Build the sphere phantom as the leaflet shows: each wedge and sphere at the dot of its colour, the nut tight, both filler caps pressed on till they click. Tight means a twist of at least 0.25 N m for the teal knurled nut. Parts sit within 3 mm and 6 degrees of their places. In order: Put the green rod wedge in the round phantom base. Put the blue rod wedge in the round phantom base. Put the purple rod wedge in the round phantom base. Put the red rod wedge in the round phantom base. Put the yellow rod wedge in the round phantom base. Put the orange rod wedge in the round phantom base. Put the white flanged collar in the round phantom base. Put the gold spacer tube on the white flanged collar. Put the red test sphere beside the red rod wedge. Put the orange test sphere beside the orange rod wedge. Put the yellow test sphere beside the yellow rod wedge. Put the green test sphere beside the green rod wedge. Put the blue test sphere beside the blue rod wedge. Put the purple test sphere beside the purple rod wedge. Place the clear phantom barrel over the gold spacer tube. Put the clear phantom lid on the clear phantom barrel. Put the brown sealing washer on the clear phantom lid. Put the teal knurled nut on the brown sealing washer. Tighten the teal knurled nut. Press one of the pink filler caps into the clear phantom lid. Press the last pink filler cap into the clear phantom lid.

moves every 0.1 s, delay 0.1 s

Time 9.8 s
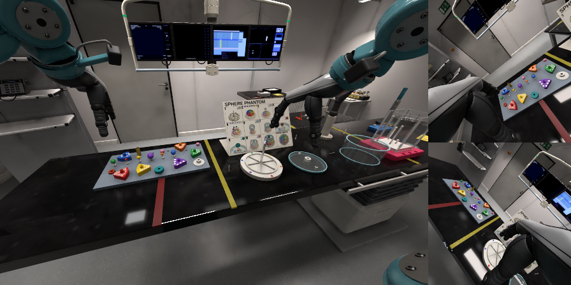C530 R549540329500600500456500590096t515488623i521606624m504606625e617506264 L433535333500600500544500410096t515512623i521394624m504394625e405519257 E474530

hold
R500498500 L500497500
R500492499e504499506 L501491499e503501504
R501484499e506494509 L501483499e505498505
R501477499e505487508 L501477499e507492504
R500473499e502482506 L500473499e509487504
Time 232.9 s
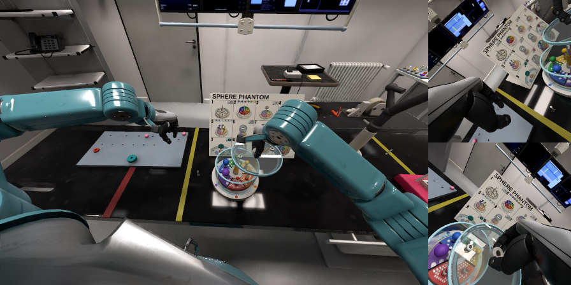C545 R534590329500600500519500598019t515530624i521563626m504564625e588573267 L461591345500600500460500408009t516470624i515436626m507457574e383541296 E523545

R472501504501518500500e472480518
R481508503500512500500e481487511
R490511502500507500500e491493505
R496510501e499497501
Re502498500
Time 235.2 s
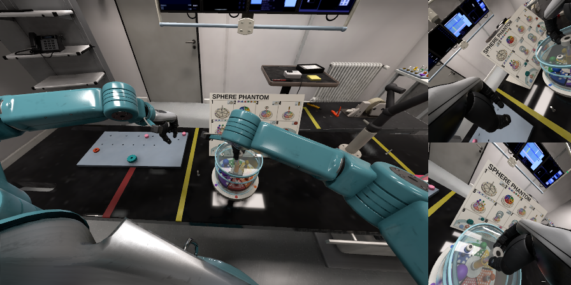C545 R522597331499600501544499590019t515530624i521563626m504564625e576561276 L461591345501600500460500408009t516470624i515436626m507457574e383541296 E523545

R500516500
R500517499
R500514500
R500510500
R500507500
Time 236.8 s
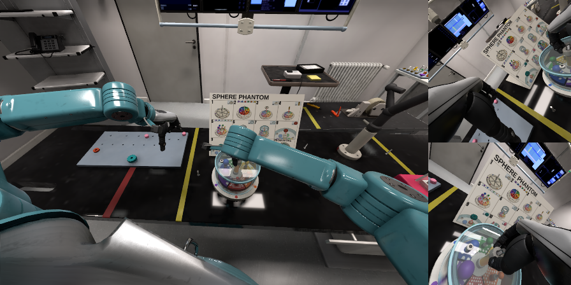C545 R522607331499600502544499590019t515530624i521563626m504564625e576566274 L461591345501600500460500408067t515509624i515398625m507457574e383541296 E523545

hold
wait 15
Rt501513496i500491497m500495498 L494502501500498501500t500489502i500505501
Rt501500500i500499500m500499500 L487504502500496501500t500484501i500511500
Rt500499500i500501500m500501500 L479507504500495500500t500484498i500510500
Rt500499500i500502500m500502500 L473509505500493500500t500488493i500506498
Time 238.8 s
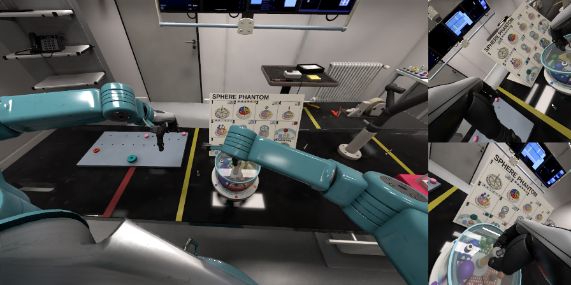C545 R522607331499600502544499590021t515529624i521564626m504565625e576566274 L459591345500600500463500407058t516503624i515405627m507457574e382541294 E523545

Rt500499500i500502500m500503500 L466511506500491500500t500489486i500507490
Rt500498500i500502500m500503500 L461512507500489500500t500490485i500511482
R500496500t500492500i500508500m500508500 L457513508500488500500t501490489i501510484
R501492499t500490500i500508500 L454514509500488500500t500495495i501508491
R505487498t500493500 L453515509500488500500i501503498e491501477
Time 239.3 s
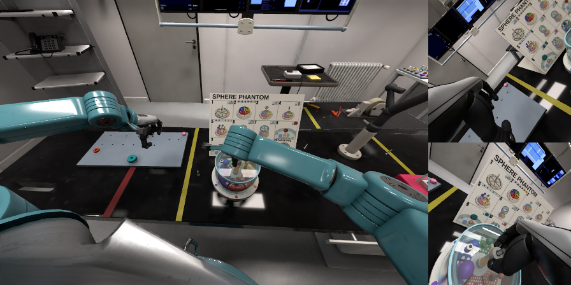C545 R522606331499600502544499590029t515525625i521568626m504570625e576566274 L441597349500600500479500402030t516484608i516422610m507457574e376540283 E523545

R512485495t500498500 L453515509500487500500t500497499i500500499e493502480
R524485489i500501499e524492494 L454514509501487500500t500495499i500502499m500500499e495501483
R535486484 L454514509501487501500t500500499i500501500m499500500e496500487
R545487479e545486482 L454515508500487501500t500499499i500504499m500500499
R550489475499499500500e550484476 L454515508500487500500t500497499i501506499m500500497
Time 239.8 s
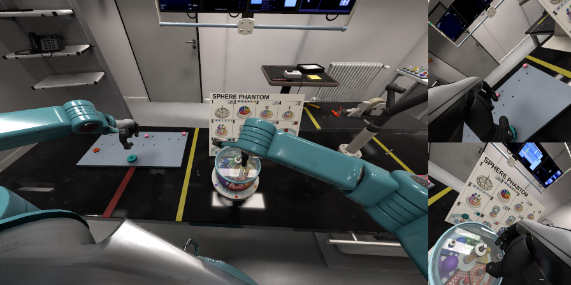C545 R531599327499600502544498590041t515519625i521574625m504575625e586563272 L416605353500600500502500400022t516479606i516426607m506457574e372540273 E523545

R551490472e551488469 L453515509500488500500
R551492469e546493464 L453515509500488501500t500502501i499498501m500500502
R551494469499499499500 L453514509500487501500i499495501
R551495469 L453514508501487501500
R551496469 L454515509501487500500
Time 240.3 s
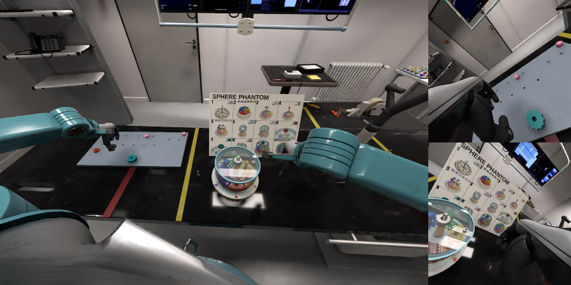C545 R557594312499600502542498591041t515519625i521574625m504575625e611558254 L392613358500600500525500403022t516479606i517428607m506457574e372540270 E523545

R550496469499499500500 L454515509500487500500
R550495469 L454514509500488501500
R551496470 L455514508500488501500
R551496471499500500500 L458513508501488501500
R549497472499499500500 L461512507501489501500
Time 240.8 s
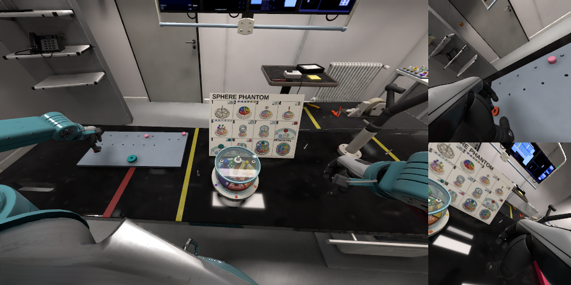C545 R584592296500600501541499591041t515519625i521574625m504575625e628554224 L368621363500600500546500411024t516480606i516426607m506457575e373541275 E523545

R544497474 L466510506500491500500
R538498477 L471509506500492500500
R531499482 L477507505500494501500
R524500486 L481506504500495501500
R517500491 L486504503500496501500
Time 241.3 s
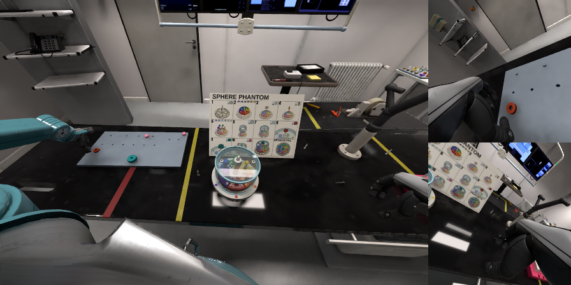C545 R604590284500600501540500592041t515519625i521574625m504575625e631546195 L352625366500600500559500419024t516480606i516426607m506457575e376543283 E523545

R511500494 L491503502501497500500
L495502501
hold
R500500500
hold
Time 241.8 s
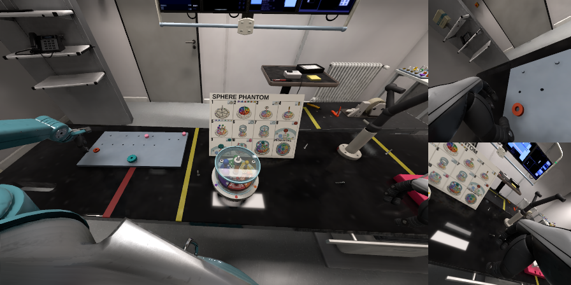C545 R611590280500600500540500592041t515519625i521574625m504575625e630543190 L346627367500600500563500422024t516480606i516426607m506457575e377544286 E523545

hold
L503504502
L506509504499500500500
L508516506
L508520507
L506519505
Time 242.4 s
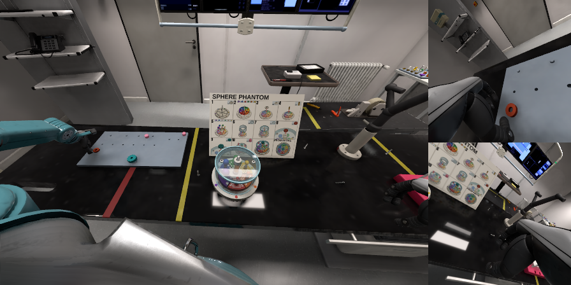C545 R611590280500600500540500592041t515519625i521574625m504575625e630543190 L349632369500600500563500422024t516480606i516426607m506457575e379545289 E523545

L503515503
R500500500500499500500 L501510501
L500506500
L500503500
hold
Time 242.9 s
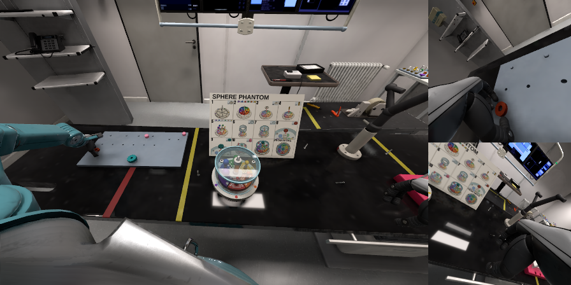C545 R611590280500600500539500592041t515519625i521574625m504575625e630543190 L350638370500600500563500422024t516480606i516426607m506457575e382548294 E523545

hold
Lt500497500i500502501
Lt501495500i501505501
hold
Lt501497500i501505500
Lt500498500i500505500
Li500505500
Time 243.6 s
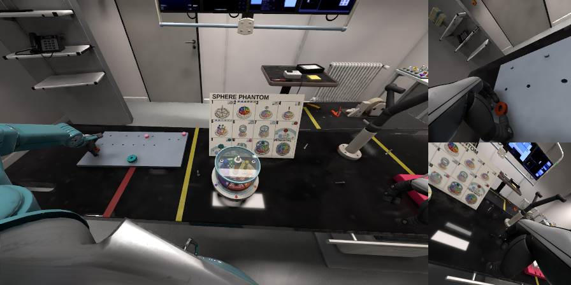C545 R611590280500600500539500592041t515519625i521574625m504575625e630543190 L350638370500600500563500422017t517476607i517431608m506457575e382548294 E523545

Lt500498500i500505500
Lt500500499i500501500
L500501500t500499499i500501499m500500499
Lt500497498i500503498m500500497
L500501500
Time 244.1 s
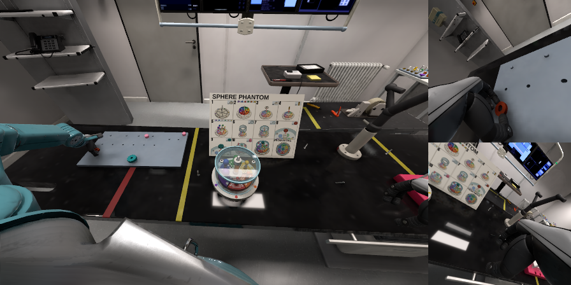C545 R611590280500600500539500592041t515519625i521574625m504575625e630543190 L350638370500600500563500422014t517475606i517435608m506457574e382548294 E523545

Lt501496499i501505499m500500497
L500501500m500500497
Lm500500497
Lm500500497
hold
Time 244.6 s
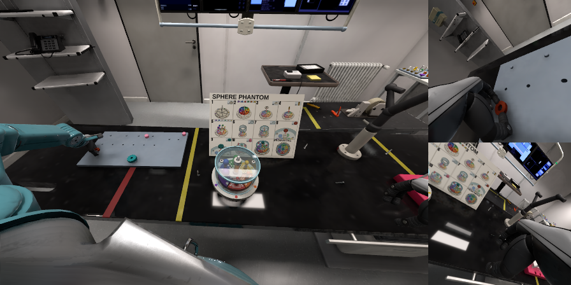C545 R611590280500600500539500592041t515519625i521574625m504575625e630543190 L350638370500600500563500422012t518473606i518435608m506457569e382548294 E523545

Lm500500497
hold
Lm500500497
hold
hold
L500497500m500499498
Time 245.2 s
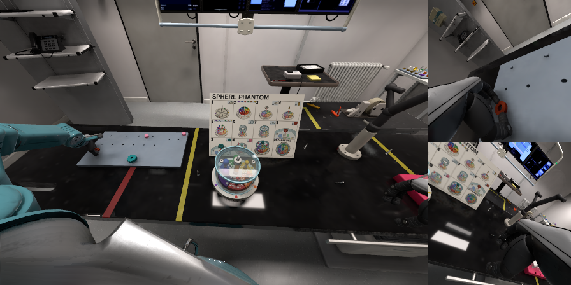C545 R611590280500600500539500592041t515519625i521574625m504575625e630543190 L350638370500600500563500422012t518472606i518435608m506457565e382548294 E523545

L501493500
L503488500
L509486498500501500500
L522486495500502500500
L536488492500502500500
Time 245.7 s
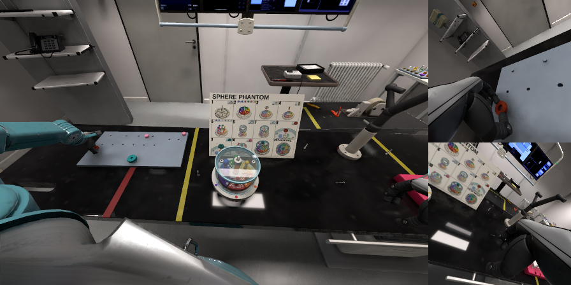C545 R611590280500600500539500592041t515519625i521574625m504575625e630543190 L353633369500600500562500422012t518472606i518435608m506456563e380546291 E523545

L548488489500503500500
L555488488500503499500
L558487488500503499500
L559488487499504499500
L559488486499504500500
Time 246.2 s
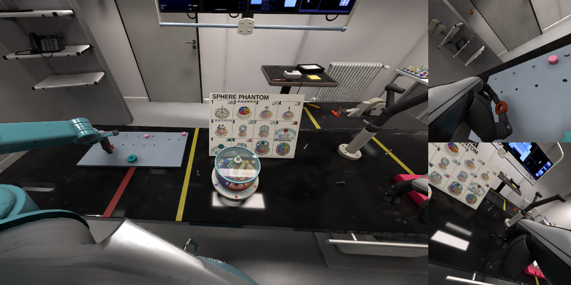C545 R611590280500600500539500592041t515519625i521574625m504575625e630543190 L379627363500600500558501419012t518472606i518435608m506456563e375542282 E523545

L560488486499504500500
L560488487500503499500
L560489487499503499500
L559489487499504500500
L559488487499504500500
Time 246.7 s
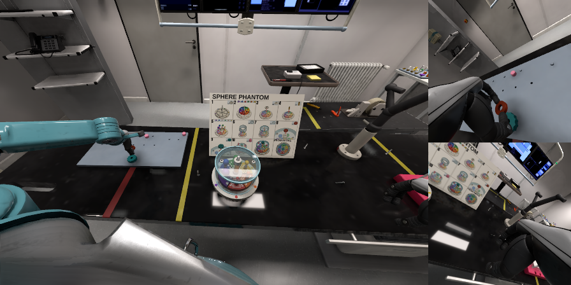C545 R611590280500600500539500592041t515519625i521574625m504575625e630543190 L410620356500600500553500415012t518472606i518435608m506456563e377542285 E523545

L559488487500504500500
L559488487500504499500e519504531
L559488487499503499500
L559486488499503500500
R500500500 L559488486499504500500
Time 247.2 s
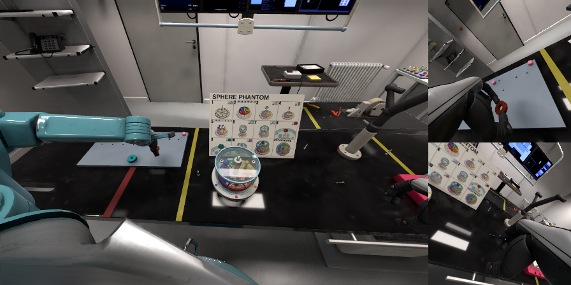C545 R611591280500600500539500592041t515519625i521574625m504575625e630543190 L441613349500600500547500412012t518472606i518435608m506456563e386545299 E523545

L559488487500504500500t499498499m500499500
L559488487500504500500e546502537
L559488487500503500500e551500535
L559487487500503500500e554501530
L559487487499504500500e557500525
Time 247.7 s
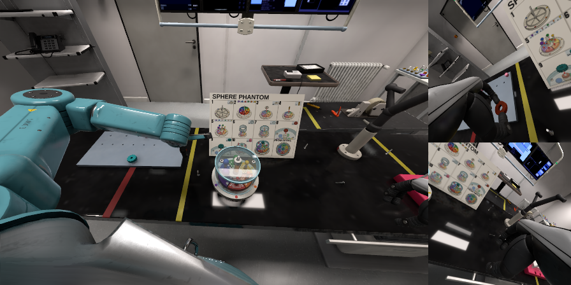C545 R611590280500600500539500592041t515519625i521574625m504575625e630543190 L472607342500600500541500409012t517472607i518435608m506455563e408547319 E523545

L559488486499504500500e560486522
L559488487500504499500e563470517
L558487487500504499500e566461509
L556487488500503500500e560469503
L551488489500503500500e553482498
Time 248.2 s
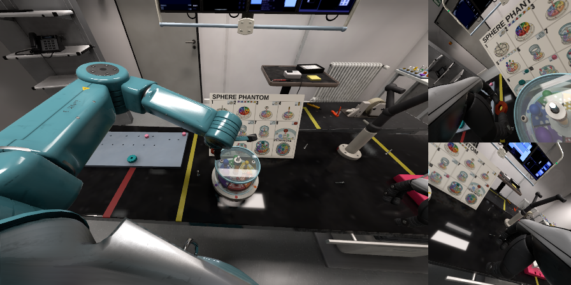C545 R611591280500600500539500592041t515519625i521574625m504575625e630543190 L503601335500600500535500406012t517472607i518435608m506455563e440537329 E523545

L544492490e545485495
L534499492500502499500e534490494
L524506494500502499500
L513510497
L505510499
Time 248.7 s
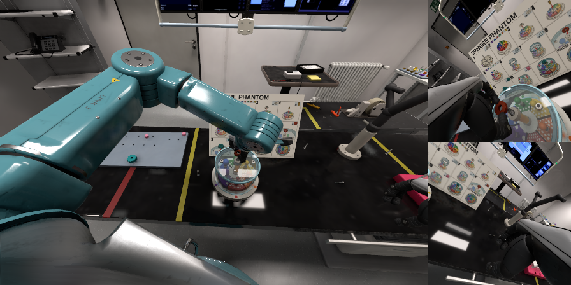C545 R611590280500600500539500592041t515519625i521574625m504575625e630543190 L521599331500600500532500405012t517472607i518435608m506455563e462531327 E523545

L501506500
hold
hold
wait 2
L500502501
L500503501501500501500
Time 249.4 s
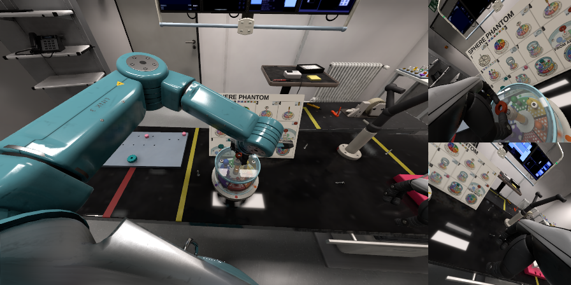C545 R611591280500600500539500592041t515519625i521574625m504575625e630543190 L522602331500600500532500405012t517472607i518435608m506455563e463533326 E523545

L500505501502500502500
L500505500
L500506500
L500505500
L500505500
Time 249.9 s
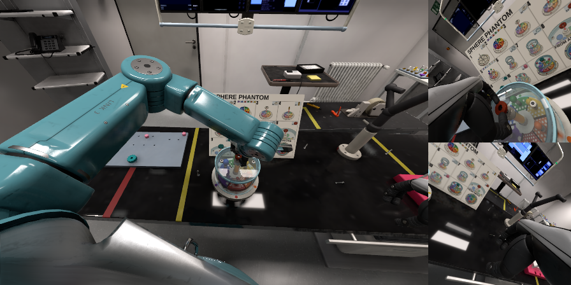C545 R611591280500600500539500592041t515519625i521574625m504575625e630543190 L522604331499600502532502405012t517472607i518435608m506455563e465534326 E523545

L500505500
L500506500
L500505500
L500505500
L500505500
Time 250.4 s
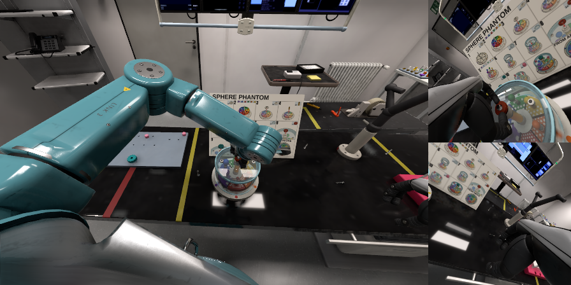C545 R611590280500600500539500592041t515519625i521574625m504575625e630543190 L522607331499600502532502405012t517472607i518435608m506455563e465536326 E523545

L500504500
L500502500
hold
L500500500
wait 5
Lt500499499i500504498
L500499500t500499500i500502500
Lt500501500i500499500
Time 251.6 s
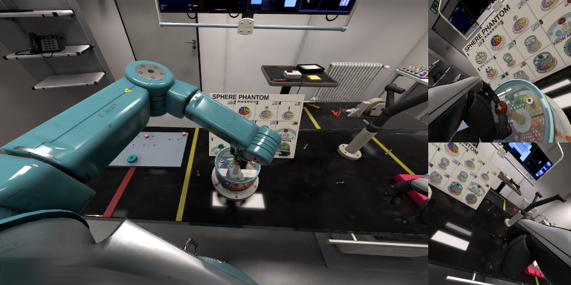C545 R611590280500600500539500592041t515519625i521574625m504575625e630543190 L522608331499600502532502405012t517472606i518435608m506455563e465536326 E523545

hold
Lt500502500i500498499
Lt500503500i500498499
L500497500t499506500i499494500m500501502
L500493500t499507501i499493500m500501505
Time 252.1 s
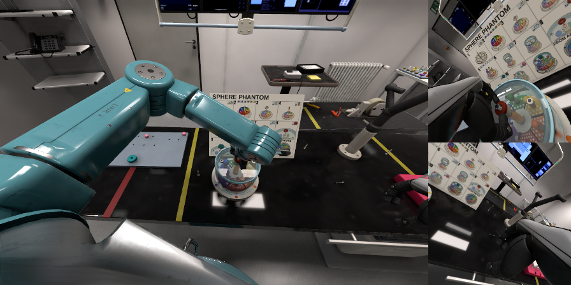C545 R611590280500600500539500592041t515519625i521574625m504575625e630543190 L522608331499600502532502405016t517475607i517432608m506455563e465536326 E523545

L500488500t499504500m500500506
L500486500m500500506
L500483500t500500499m500500506
L500482500m500501505
L500485500
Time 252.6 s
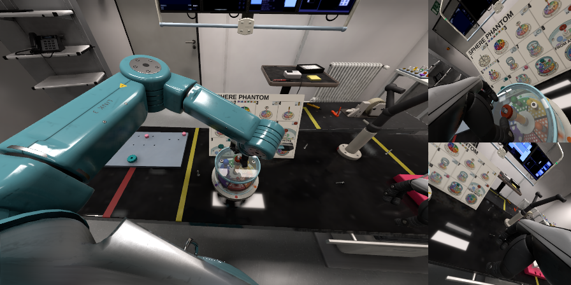C545 R611590280500600500539500592041t515519625i521574625m504575625e630543190 L522601331499600502532502405025t516480607i516426608m506456571e464533326 E523545

L500490500
hold
hold
L500500500
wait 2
Lt500501501i500499502m500500501
Lt501505508i500493510m499499512
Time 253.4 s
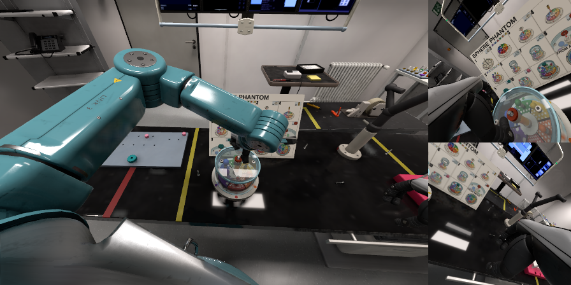C545 R611590280500600500539500592041t515519625i521574625m504575625e630543190 L522597331499600502532502405025t516480606i516425608m506456574e463531326 E523545

Lt503515515i501481516m498491532
Lt498525516i505474514m499462547
Lt498525509i507479506m501441538
Lt499516502m502455519
Lt499508498i503497499m502473501
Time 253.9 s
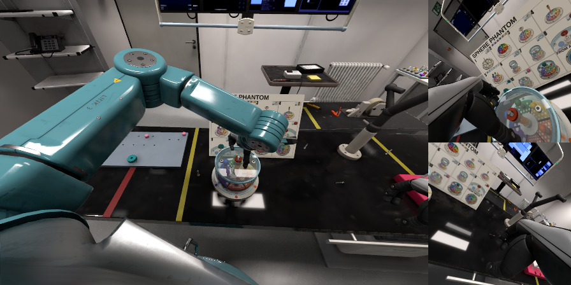C545 R611590280500600500539500592041t515519625i521574625m504575625e630543190 L522597331499600502532502405088t516508624i522396625m505412626e463531326 E523545

Lm501488499
hold
Lm500496500
hold
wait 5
L492502501500499500500t500495501i501500500m500501500
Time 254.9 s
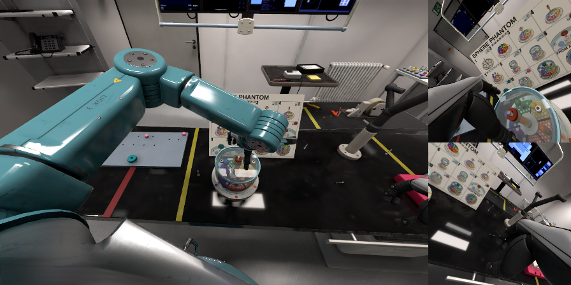C545 R611590280500600500539500592041t515519625i521574625m504575625e630543190 L522597331499600502532502405096t515513623i523397625m507394625e463531326 E523545

L483504503500497500500t500488502i501505500m500507500
L470507505500495500500t500483501i500510500m500512500e475499505
L459509507500493500500t500486500m500512500
L448510508500491500500t500489500i500505498m500512500
L442512509499490500500t500493500i500506499m500512500
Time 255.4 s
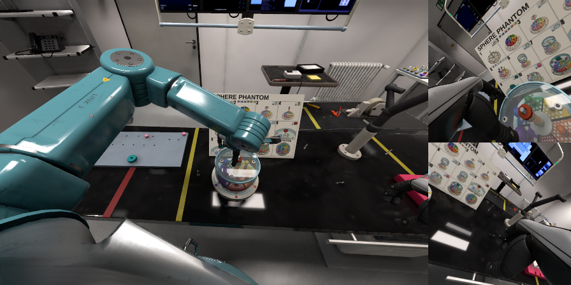C545 R611591280500600500539500592041t515519625i521574625m504575625e630543190 L511599333499600502538502407075t515496624i523407626m507405625e454531328 E523545

L439513510499490500500t500493500i500511500m500512500e447504498
L439514510500490500500t500494500i500501500m500499500e445504494
L439513510500490500500t500490500i500501500m500499500e446506489
L439513509500490500500t500499500i500503500m500503500e446505485
L439513510500489500500t501500500i500503500m500504500
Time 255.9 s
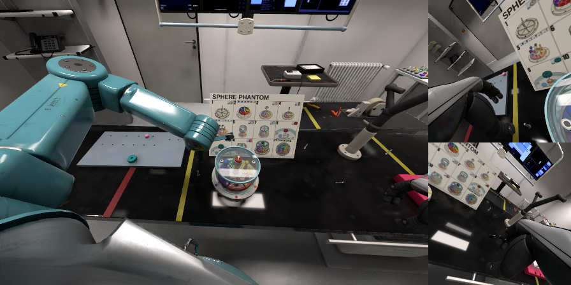C545 R611591280500600500539500592041t515519625i521574625m504575625e630543190 L479606338500600501554501416057t515486624i523413625m507414625e426535326 E523545

L439513510499489500500t500497500i500505500m500506500
L439512510500490501500t500502500m500502500
L438513509500490501500t500498500i500502500e453507468
L439513509500490500500t500503500i500501500
L440513510500490500500
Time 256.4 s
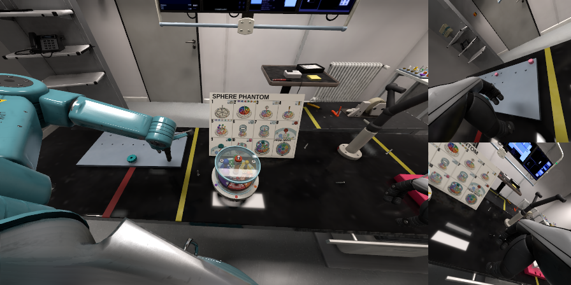C545 R611590280500600500539500592041t515519625i521574625m504575625e630543190 L447613343500600500569500427050t515484624i523419625m506420625e398538312 E523545

L439514509500490500500
L440513509500490500500
L446511508500491500500t500501500
L453509508501492500500
L462508506501493500500
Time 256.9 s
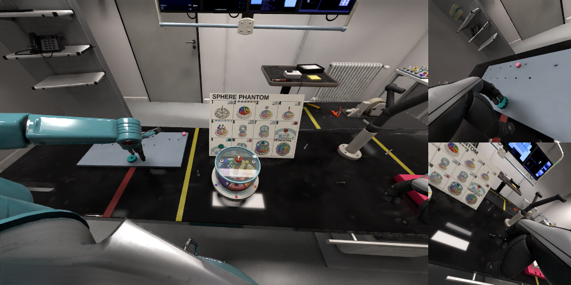C545 R611590280500600500539500592041t515519625i521574625m504575625e630543190 L416620348500600499580499441052t515486624i523419625m506420625e382543294 E523545

L470506505500494501500
L479504504
L487502503500498500500
L494501501
hold
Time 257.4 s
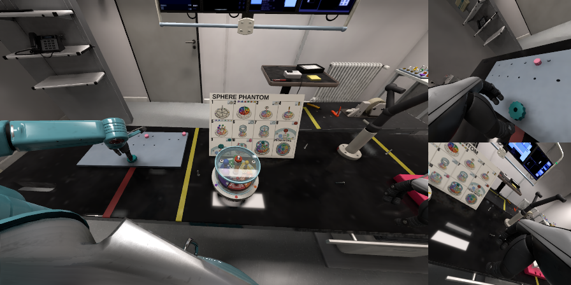C545 R611590280500600500539500592041t515519625i521574625m504575625e630543190 L402622351500600499585499448052t515486624i523419625m506420625e378543288 E523545

hold
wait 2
L502504503
L504509506501500500500
L505515507
L504518507
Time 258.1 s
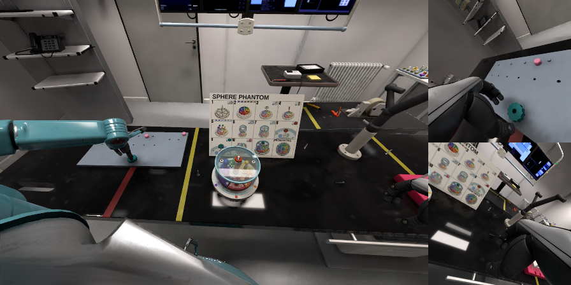C545 R611590280500600500539500592041t515519625i521574625m504575625e630543190 L402624352500600500585500448052t515486624i523419625m506420625e379544290 E523545

L503517505
L502514503
L501510501
L500506500
L500503500
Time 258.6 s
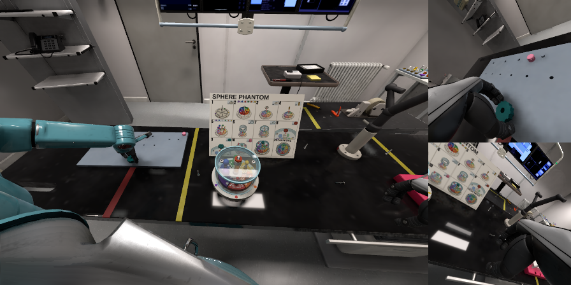C545 R611590280500600500539500592041t515519625i521574625m504575625e630543190 L404632354500600500585500448052t515486624i523419625m506420625e383544296 E523545

hold
hold
hold
Lt500495500i500505500m500505500
hold
Lt500495500i500505500m500505500
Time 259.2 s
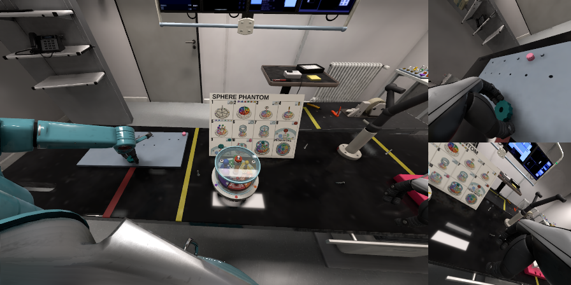C545 R611590280500600500539500592041t515519625i521574625m504575625e630543190 L404633354500600500585500448048t515485624i523422626m506422625e383544296 E523545

Lt500496500i500505500m500505500
Lt500496500i500505500m500505500
Lt500496500i500505500m500505500
Lt500496500i500505500m500505500
Lt500501500i500506500m500501500
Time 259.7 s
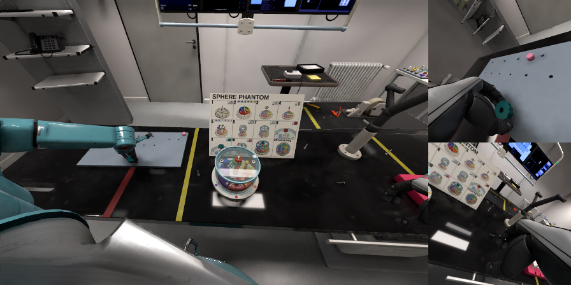C545 R611590280500600500539500592041t515519625i521574625m504575625e630543190 L404633354500600500585500448035t515479625i523429626m506429625e383544296 E523545

Lt500494499i500503499m500502499
Lt501486497i500505498m500505498
Lt502479495i499506498m500508497
Li499507498
Li499509498m499509497
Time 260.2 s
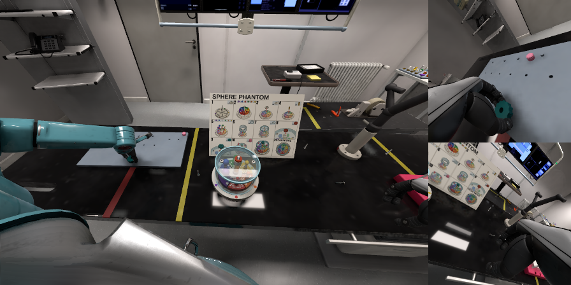C545 R611590280500600500539500592041t515519625i521574625m504575625e630543190 L404633354500600500585500448032t515477624i524430625m507430625e383544296 E523545

Lt501482496
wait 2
L500496500
L501491500
L503487500500499500500
L507485499
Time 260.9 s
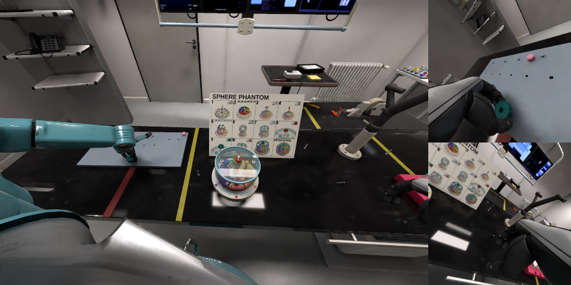C545 R611590280500600500539500592041t515519625i521574625m504575625e630543190 L404631354500600500585500448032t515477624i524431625m506430625e383544296 E523545

L520485496
L534485494
L547484492
L554483491
L558483489
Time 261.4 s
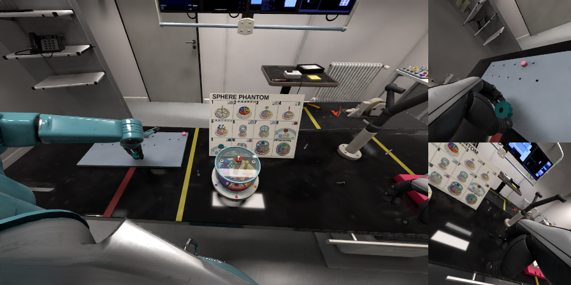C545 R611590280500600500539500592041t515519625i521574625m504575625e630543190 L417623352500600501586500449032t515477624i524431625m506430625e386543300 E523545

L558483489
L558483490499499500500
L558483490e544494533
L558483490e545492530
L557483490e547494526
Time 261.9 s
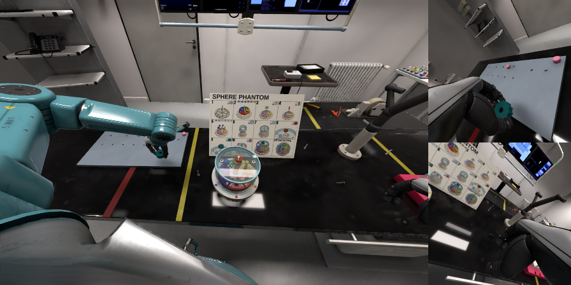C545 R611590280500600500539500592041t515519625i521574625m504575625e630543190 L447614346500600500586500449032t515477624i524431625m506430625e403542316 E523545

L558483489e551495523
L558483489e557485520
Re500500500 L558482490e562471514
Re500497499 L558481490499499500500e563466507
L558481490e562469501
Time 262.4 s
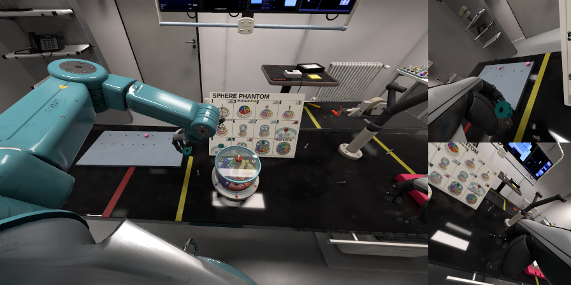C545 R611590280500600500539500592041t515519625i521574625m504575625e630543189 L477604340500600500586500449032t515477624i524431625m506430625e432534327 E523545

L556484489e559474495
L557483490500500499500e558475489
L555483490e554479485
L550483491e548486484
L543488492
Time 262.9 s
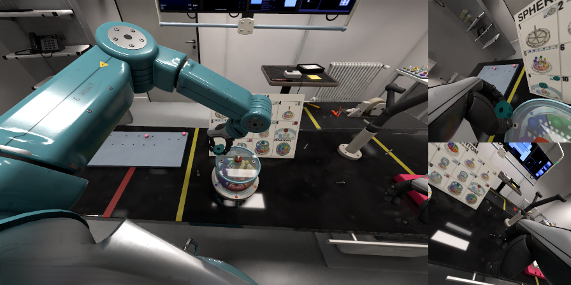C545 R611590280500600500539500592041t515519625i521574625m504575625e630543190 L507596335500600499587500450032t515477624i524431625m506430625e463520324 E523545

L533497494
L524505496
L513509498
L505509499
L500506500
